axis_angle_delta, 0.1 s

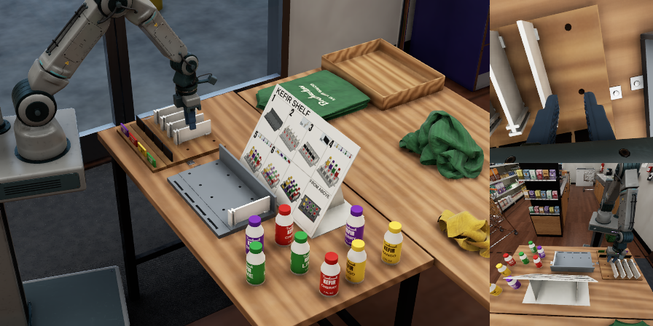R 531 110 88, 4 -2 -100, 17 -99 3, 27. Base. Camera 175 -2008 1438, 20 79 -58, 97 -25 0

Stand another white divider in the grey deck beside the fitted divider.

position: -0.3 3.3 -2.7; rotation: 0.16 0.33 0.93 7.0
